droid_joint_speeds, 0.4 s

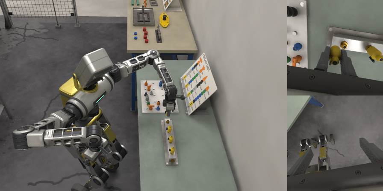R joints -10 121 29 115 -55 92 -143, 334 -315 1094, 0 0 -100, 0 -100 0, 110. L joints 102 67 -113 108 -89 78 69, 411 325 876, 0 1 -100, 48 -88 -1, 24. Torso joints 374. Base. Camera 829 -810 2193, -34 63 -70, 86 50 3

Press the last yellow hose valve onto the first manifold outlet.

[0.00, 0.00, 0.00, 0.00, 0.00, 0.00, 0.00, 0.00, -0.10, -0.19, 0.02, -0.10, 0.00, -0.09, 0.72, 1.00, 0.000, 0.000, 0.000, 0.000]
